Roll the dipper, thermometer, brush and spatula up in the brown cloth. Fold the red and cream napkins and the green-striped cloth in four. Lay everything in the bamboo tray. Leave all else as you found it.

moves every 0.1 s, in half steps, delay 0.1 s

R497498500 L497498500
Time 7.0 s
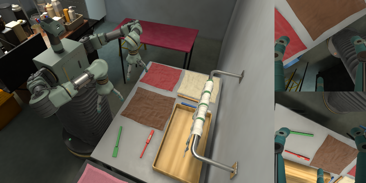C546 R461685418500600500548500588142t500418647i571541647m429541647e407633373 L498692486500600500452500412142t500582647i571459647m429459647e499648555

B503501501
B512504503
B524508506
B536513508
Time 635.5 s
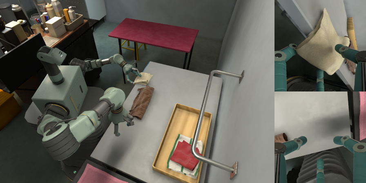C546 R480696381500600500405500468069t500457646i537521646m463521647e443623323 L502745525568545442543412481074t500545646i539478646m461477646e393733558

L499492499t500495500i495503500m505503500
L499492499t500498501i498501501m502501501
L499492499t500496500i496502500m504502500
L499492499t500495500i496502500m504502500
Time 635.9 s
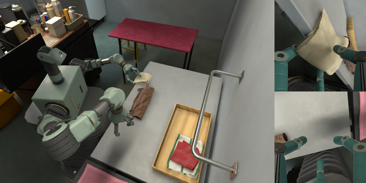C546 R480696381500600500405500468069t500457646i537521646m463521647e443623323 L502744525568545442543412481064t500541646i534480646m466480646e393732559

L499492499t500495500i496503500m504502500
L499490499t500495500i496503500m504502500
L497490497t500495500i496503500m503502500
L497490497t500495500i496502500m503502500
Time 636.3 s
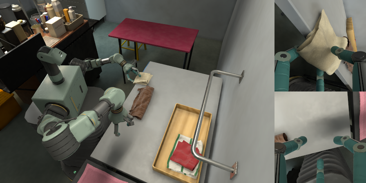C546 R480696381500600500405500468069t500457646i537521646m463521647e443623323 L502743525568545442543412481054t500535647i530483647m470482646e393732559

L497490497t500495500i496502500m503502500
L499490499t500495500i496502500m503502500
L499488499t500495500i496502500m508505500
L499488499t500495500i496502500m503502500
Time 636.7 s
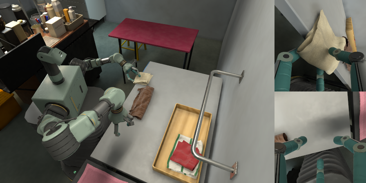C546 R480696381500600500405500468069t500457646i537521646m463521647e443623323 L502742525568545442543412481044t500529646i526485647m473484646e393731559

L499488499t500495500i496502500m508505500
L497488500t500495500i496502500m504502500
L497488500t500495500i496502500m505503500
L499488499t500495500i496503500m504502500
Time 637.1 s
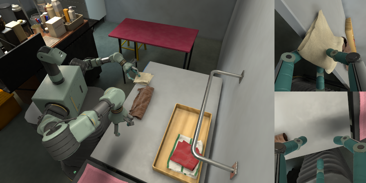C546 R480696381500600500405500468069t500457646i537521646m463521647e443623323 L502741525568545442543412481032t500523646i522487647m480488646e394731560

L499488499t500495500i494504500m504502500
L499490499t500495500i496503500m504502500
L499490499t500495500i495502500m504503500
L499492499t500495500i495502500m504503500
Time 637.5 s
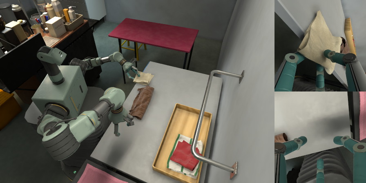C546 R480696381500600500405500468069t500457646i537521646m463521647e443623323 L502740525568545442543412481020t500517646i516491647m484490646e394730560

L499492499t500495500i495502500m504503500
L499492499t500495500i495503500m504502500
Lt500495500i495503500m504502500
L500494497t500495500i495503500m505503500
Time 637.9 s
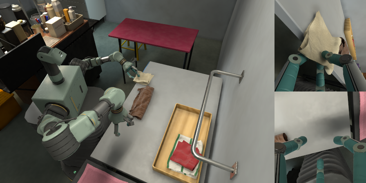C546 R480696381500600500405500468069t500457646i537521646m463521647e443623323 L502739525568545442543412481010t500511647i511493647m488493647e394730561

Lt500495500i495503500m505503500
Lt500494499i494504499m505504499
L499496499t500496499i493505499m506504499
Lt500498498i497503498m507505498
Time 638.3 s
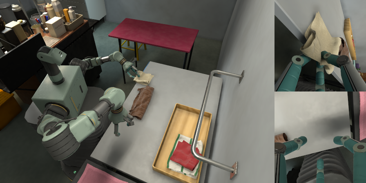C546 R480696381500600500405500468069t500457646i537521646m463521647e443623323 L502738525568545442543412481005t500509648i509494649m491494648e394729561

Lm507505498
hold
Lt500490496i489507494m510506494
Lt500485493i483511490m515509489
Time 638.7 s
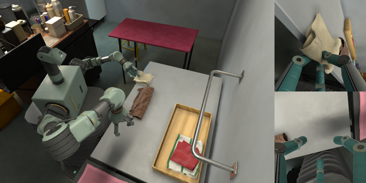C546 R480696381500600500405500468069t500457646i537521646m463521647e443623323 L502738525568545442543412481003t500511648i508495648m493495649e394729561

Lt500482491i479513486m520512485
hold
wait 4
L499492499501500501500
L500486497502500504500
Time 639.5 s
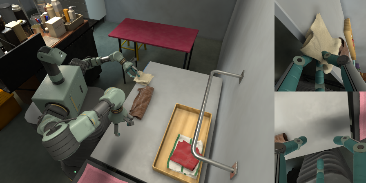C546 R480696381500600500405500468069t500457646i537521646m463521647e443623323 L502738525568545442543412481001t500509648i506495648m494494648e394729561

L503478497503500506500
L503470497504500510500
L506462497506500511500e525442538
L508456497506500514500e530420547
